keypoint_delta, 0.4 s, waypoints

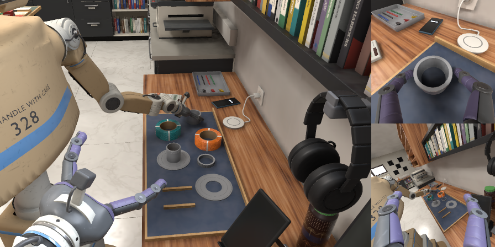R -100 321 378, 30 7 95, 87 39 -30, 126, tips 0 -74 146, 0 74 147. L 49 800 1308, 53 61 59, 74 0 -67, 85, tips 0 52 146, 0 -49 147. Base. Camera 850, 1 54 84, 100 -1 0

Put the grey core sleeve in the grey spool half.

R500500500500500499500500499 L500500500488500511512500490t500493500i500510500 B500499499
